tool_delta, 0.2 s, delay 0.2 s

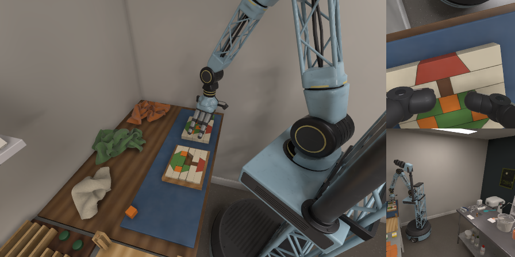R 87 610 746, -3 100 -5, -50 -6 -86, 31, tips 0 -28 158, 30 125 157, 0 26 161, -30 118 163. Camera 687, 2 65 76, 100 -3 0

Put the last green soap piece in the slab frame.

R482395505500503445501t500500500i500500500m500499500r500507494
